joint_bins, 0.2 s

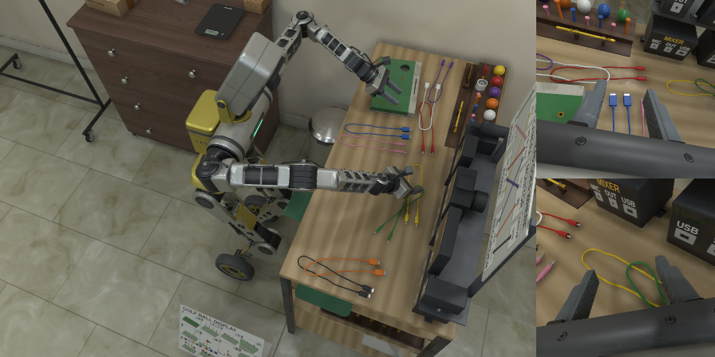R joints 107 -6 -148 60 50 7 -92, 650 89 897, 55 61 -57, 74 -67 0, 69. L joints 126 84 -123 121 56 -48 -131, 511 364 1005, 82 -1 -57, -2 -100 0, 45. Torso joints 345. Base. Camera 582 -847 2292, -26 47 -84, 93 37 -7

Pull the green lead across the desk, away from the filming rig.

107 116 128 100 90 122 168 68 128 128 128 129 128 127 128 105 128 128 128 128
